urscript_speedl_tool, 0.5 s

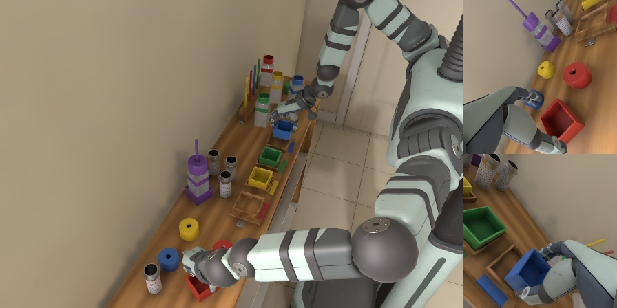R 193 801 1001, 1 100 1, -93 0 36, 53, tips 13 6 104, 20 72 105, 5 72 105, -8 36 47. L -52 812 459, -1 100 0, 61 1 -79, 74, tips 13 4 104, 20 -83 105, 6 -83 105, -8 -34 55. Base. Camera 875, 1 68 73, 100 -2 0

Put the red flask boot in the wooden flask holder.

speedl(in_tool([0.036, 0.005, 0.006, -0.01, 0.01, 0.00]), a=5) # right
rq_move(133) # right
set_thumb([0.000, 0.000, 0.000]) # right
set_index([0.000, 0.000, 0.000]) # right
set_middle([0.000, 0.000, 0.000]) # right
set_ring([0.000, 0.000, 0.000]) # right
speedl(in_tool([0.001, -0.001, 0.000, 0.00, 0.00, 0.00]), a=5) # left
rq_move(20) # left
set_thumb([0.000, 0.000, 0.000]) # left
set_index([0.000, 0.000, 0.000]) # left
set_middle([0.000, 0.000, 0.000]) # left
set_ring([0.000, 0.000, 0.000]) # left
set_base([0.000, 0.000, 0.000])
